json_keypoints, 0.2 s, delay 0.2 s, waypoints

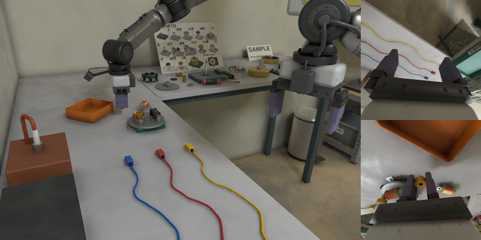R 418 -532 52, 0 0 -100, -55 -84 0, 23. L 444 67 190, 0 0 -100, 0 100 0, 94. Base. Camera 958 225 396, -68 -61 -41, -67 74 1
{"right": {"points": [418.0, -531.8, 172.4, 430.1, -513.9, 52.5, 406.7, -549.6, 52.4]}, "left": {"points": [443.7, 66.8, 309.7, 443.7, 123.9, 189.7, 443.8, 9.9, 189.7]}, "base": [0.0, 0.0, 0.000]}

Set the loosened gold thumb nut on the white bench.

{"right": {"points": [418.9, -534.4, 142.2, 426.4, -527.0, 22.2, 412.1, -541.0, 22.1]}, "left": {"points": [443.9, 66.7, 309.6, 443.9, 123.7, 189.6, 443.9, 9.7, 189.6]}, "base": [0.2, 0.0, 0.000]}
